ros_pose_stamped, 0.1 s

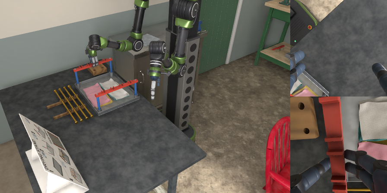R 480 -283 956, -1 -8 -100, 0 100 -8, 17, tips 0 -18 145, 12 16 146, -12 16 146. L 404 374 1077, 0 0 -100, 71 71 0, 113, tips 0 66 146, 12 -64 146, -12 -64 147. Base. Camera 1105 1302 1918, -45 -66 -61, -82 57 0
right_pose: {position: {x: 0.4797, y: -0.2828, z: 0.9559}, orientation: {x: -0.002, y: -0.999, z: 0.042, w: 0.005}}
right_gripper: {position: 0.0171}
right_thumb: {thumb_x: 0.0000, thumb_y: -0.0182, thumb_z: 0.1455}
right_index: {index_x: 0.0115, index_y: 0.0160, index_z: 0.1463}
right_middle: {middle_x: -0.0115, middle_y: 0.0159, middle_z: 0.1456}
left_pose: {position: {x: 0.4038, y: 0.3743, z: 1.0774}, orientation: {x: -0.384, y: -0.923, z: -0.001, w: 0.001}}
left_gripper: {position: 0.1126}
left_thumb: {thumb_x: 0.0000, thumb_y: 0.0657, thumb_z: 0.1457}
left_index: {index_x: 0.0115, index_y: -0.0640, index_z: 0.1464}
left_middle: {middle_x: -0.0115, middle_y: -0.0640, middle_z: 0.1468}
base: {forward: 0.0000, left: 0.0000, turn_left: 0.000}

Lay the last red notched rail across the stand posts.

right_pose: {position: {x: 0.4797, y: -0.2828, z: 0.9560}, orientation: {x: -0.002, y: -0.999, z: 0.041, w: 0.005}}
right_gripper: {position: 0.0179}
right_thumb: {thumb_x: 0.0000, thumb_y: -0.0197, thumb_z: 0.1455}
right_index: {index_x: 0.0115, index_y: 0.0176, index_z: 0.1464}
right_middle: {middle_x: -0.0115, middle_y: 0.0175, middle_z: 0.1457}
left_pose: {position: {x: 0.4037, y: 0.3742, z: 1.0776}, orientation: {x: -0.384, y: -0.923, z: -0.002, w: 0.001}}
left_thumb: {thumb_x: 0.0000, thumb_y: 0.0647, thumb_z: 0.1458}
left_index: {index_x: 0.0115, index_y: -0.0641, index_z: 0.1463}
left_middle: {middle_x: -0.0115, middle_y: -0.0645, middle_z: 0.1467}
